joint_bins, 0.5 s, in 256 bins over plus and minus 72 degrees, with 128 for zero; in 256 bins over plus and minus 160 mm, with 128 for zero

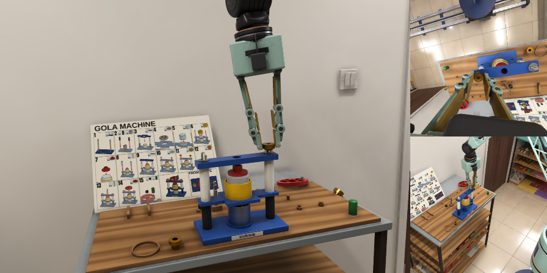R joints 12 35 101 -8 46 -155, 765 -186 1121, -6 -9 -99, 51 85 -11, 31. Torso joints 234. Base. Camera 144 268 1270, 90 -41 -18, -42 -90 -6

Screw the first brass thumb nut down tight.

128 128 128 129 128 129 62 128 128 128 128
